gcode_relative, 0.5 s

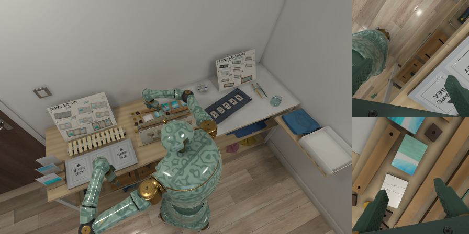R 585 -252 132, -1 -15 -99, -96 -26 5, 70. L 347 325 216, 1 1 -100, 100 2 1, 110. Base. Camera -202 337 1382, 39 -42 -82, -74 -67 -1

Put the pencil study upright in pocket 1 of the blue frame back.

T1 G91 G1 X30.9 Y20.7 Z-54.9 A7.6 B-0.1 C-31.2 S69.7
